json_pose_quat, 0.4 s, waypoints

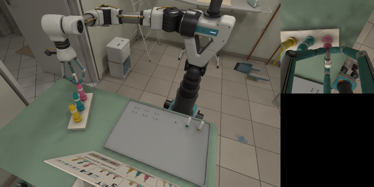R 555 -499 163, 0 0 -100, -100 -2 0, 11, tips 0 -10 200, 11 6 200, -11 6 200. Base. Camera 912 95 704, -60 -35 -72, -51 86 1
{"arm": {"position": [0.555, -0.499, 0.163], "rotation": [0.000, -0.714, 0.700, 0.000], "gripper": 0.011, "thumb": [0.000, -0.010, 0.200], "index": [0.011, 0.006, 0.200], "middle": [-0.011, 0.006, 0.200]}, "base": [0.000, 0.000, 0.000]}

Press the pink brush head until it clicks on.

{"arm": {"position": [0.556, -0.499, 0.164], "rotation": [-0.001, -0.714, 0.700, 0.002], "gripper": 0.000, "thumb": [0.000, -0.005, 0.198], "index": [0.005, 0.002, 0.197], "middle": [-0.005, 0.003, 0.197]}}
